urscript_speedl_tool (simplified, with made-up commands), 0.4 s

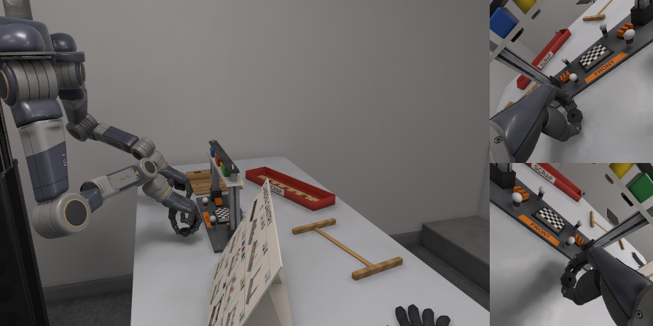R -200 544 1091, 0 100 0, 97 0 26, 26, tips 15 24 124, 25 64 126, 6 66 125, -10 41 57, -22 41 52. L -258 543 1334, 1 100 0, -97 1 -25, 28, tips 15 -24 125, 23 -67 125, 7 -67 125, -9 -41 58, -21 -40 52. Base. Camera 1340, -1 29 96, 100 2 0

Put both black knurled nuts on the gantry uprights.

right: speedl(in_tool([-0.017, 0.044, -0.175, 0.00, 0.00, -0.44]), a=5)
right: rq_move(224)
right: set_thumb([0.000, 0.000, 0.000])
right: set_index([0.000, 0.000, 0.000])
right: set_middle([0.000, 0.000, 0.000])
right: set_ring([0.001, 0.004, -0.001])
right: set_little([-0.001, 0.002, -0.003])
left: speedl(in_tool([-0.016, -0.046, -0.175, -0.01, -0.01, -0.45]), a=5)
left: rq_move(220)
left: set_thumb([0.000, -0.004, -0.002])
left: set_index([0.000, 0.003, -0.001])
left: set_middle([-0.001, 0.003, -0.002])
left: set_ring([-0.002, -0.005, -0.006])
left: set_little([-0.001, -0.002, -0.002])
set_base([0.000, 0.000, 0.000])
